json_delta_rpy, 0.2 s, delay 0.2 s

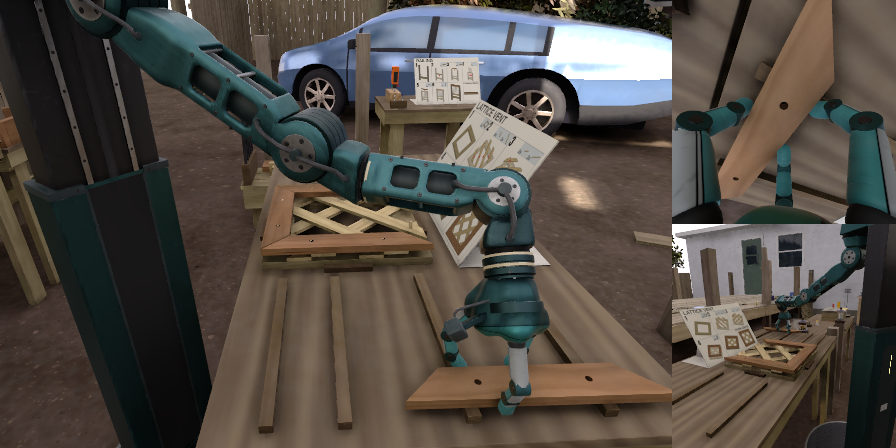R 644 100 878, 0 0 -100, -62 79 0, 69, tips 0 -49 152, 36 21 151, -34 19 146. Base. Camera 723 -365 1321, -53 72 -45, 81 59 -1

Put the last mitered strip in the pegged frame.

{"arm": {"position": {"x": -0.1, "y": 0.1, "z": 1.1}, "grip": 0.31, "index": {"index_x": 3.9, "index_y": 1.9, "index_z": 1.8}, "middle": {"middle_x": -2.8, "middle_y": 0.0, "middle_z": 0.7}}}
